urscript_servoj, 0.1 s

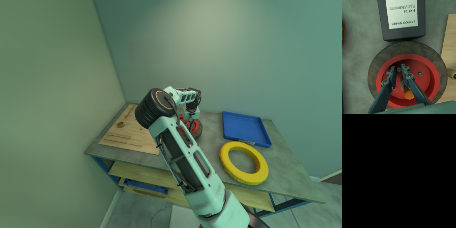R joints -54 59 -63 93 57 66 140, 552 133 987, 0 -1 -100, -28 96 -1, 18. Torso joints 449. Base. Camera 3 151 1594, 74 14 -65, 19 -98 0
servoj([-0.9478, 1.0369, -1.1061, 1.6162, 0.9994, 1.1441, 2.4398])
rq_move(222)
set_torso([0.449])
set_base([0.000, 0.000, 0.0000])

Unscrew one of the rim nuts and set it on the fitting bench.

servoj([-0.9586, 1.0538, -1.1294, 1.6154, 1.0203, 1.1608, 2.6228])
set_base([0.000, 0.000, 0.0003])
